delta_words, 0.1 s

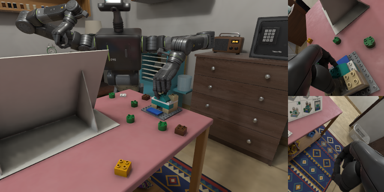R -409 84 881, 0 100 0, -53 0 -85, 0, tips 17 42 104, 19 52 106, 7 44 66, -10 42 59, -22 40 53. L 74 247 646, 1 100 -2, 72 1 70, 15, tips 15 -25 124, 15 -65 125, 7 -45 62, -10 -43 56, -22 -41 51. Base. Camera 317, 0 36 93, 100 0 0

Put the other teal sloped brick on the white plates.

R near 2t502508495i502492495m500500497r500501497l500501498 L right 1 down 2 tipaway 1 close 14t500494499i501506499m500501501r500500500l501501501 B500500500
